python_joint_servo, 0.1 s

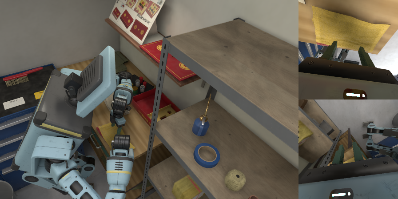R joints 105 51 -61 137 -84 109 -10, 353 -210 152, 0 0 -100, -100 -8 0, 26. L joints 107 30 -77 132 -86 97 129, 313 77 103, -14 -6 -99, 46 -89 -1, 65. Torso joints 373. Base. Camera 354 -795 1182, 12 72 -68, 99 -9 9
right.servo_j([1.832, 0.896, -1.068, 2.393, -1.459, 1.895, -0.174])
right.gripper.move(0.026)
left.servo_j([1.869, 0.518, -1.341, 2.306, -1.509, 1.696, 2.259])
left.gripper.move(0.065)
torso.move(0.373)
base.move(0.000, 0.000, 0.000)

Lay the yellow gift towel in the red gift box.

right.servo_j([1.831, 0.894, -1.071, 2.392, -1.460, 1.895, -0.174])
left.servo_j([1.831, 0.525, -1.373, 2.315, -1.575, 1.673, 2.259])
